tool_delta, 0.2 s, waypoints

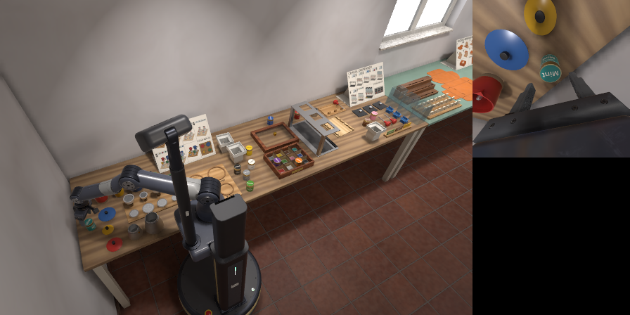R -818 1410 887, -20 98 1, -5 0 -100, 72. Base. Camera 1510, 1 72 70, 100 -1 0

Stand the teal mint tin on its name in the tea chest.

R504499520
